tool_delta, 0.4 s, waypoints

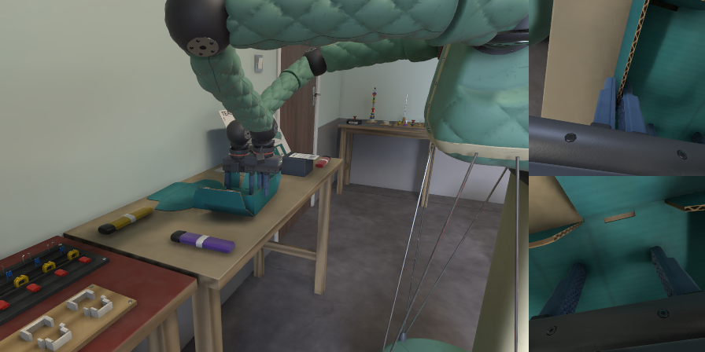R -87 407 1144, 0 100 0, 95 0 -32, 76. L -2 373 1026, 0 100 0, -95 0 32, 5. Base. Camera 1202, 0 30 96, 100 0 0

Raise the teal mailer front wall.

R505475481500500500501 L500498502500500500495 B500500500
